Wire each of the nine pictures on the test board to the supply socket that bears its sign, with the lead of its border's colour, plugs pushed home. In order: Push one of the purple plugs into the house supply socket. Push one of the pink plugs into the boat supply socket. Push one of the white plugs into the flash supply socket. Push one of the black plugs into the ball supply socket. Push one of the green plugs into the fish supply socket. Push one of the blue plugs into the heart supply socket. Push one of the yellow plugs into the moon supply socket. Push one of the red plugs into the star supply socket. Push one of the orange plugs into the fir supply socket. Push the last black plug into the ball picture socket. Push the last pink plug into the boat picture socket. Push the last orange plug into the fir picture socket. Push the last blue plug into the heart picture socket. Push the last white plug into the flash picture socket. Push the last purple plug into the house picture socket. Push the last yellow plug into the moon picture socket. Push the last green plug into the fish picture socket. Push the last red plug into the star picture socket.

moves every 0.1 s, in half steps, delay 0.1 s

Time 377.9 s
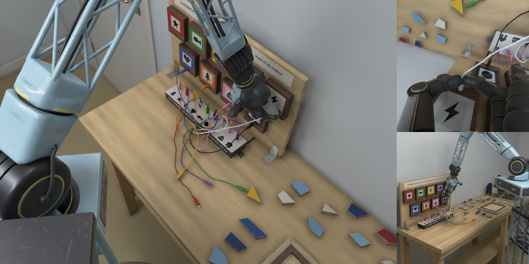C553 R553724441541591500433530567000t500487658i530607670m500508660r470608669e481558413

R508498512t500520486i500494503r500492505
R510498515i500494503r500493504
R513498516m500469476
R514496517i500495502
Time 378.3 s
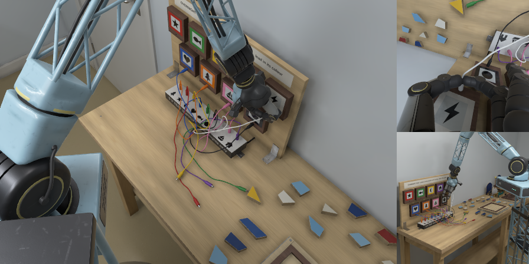C553 R554725441541591500433530567000t500487658i530600674m500508660r470600674e482558412

R514498514i500495502r500498501
hold
R512498514
R507498510
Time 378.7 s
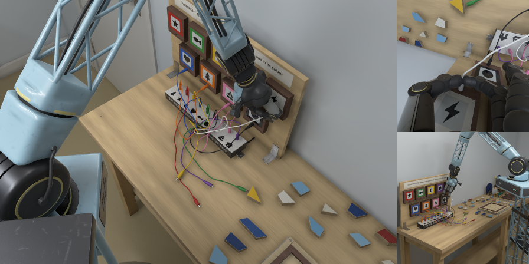C553 R554724442541591500433530568000t500487658i530595676m500508660r470598675e483558412

R501498504
R498498504
hold
hold
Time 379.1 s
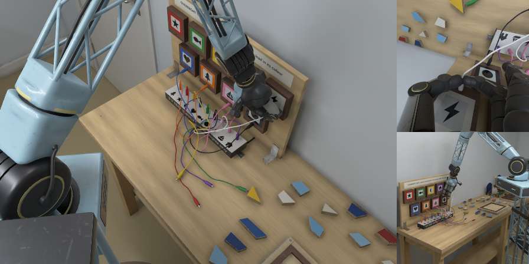C553 R554724442541591500433530568000t500487659i530595676m500508661r470598675e482558412

hold
hold
hold
R502498506
R504498507
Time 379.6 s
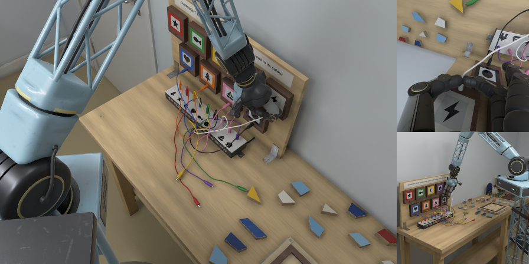C553 R554724442541591500433530568000t500487659i530595676m500508661r470598675e482558412

R507498510
R512498514
R515498516
R517498518
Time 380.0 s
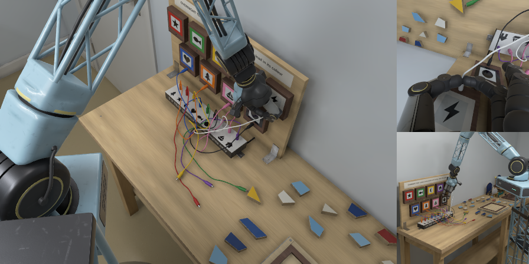C553 R554724442541591500433530568000t500487658i530595676m500508661r470598675e483558411

R514498517
R508498512
R501498504
R499498503
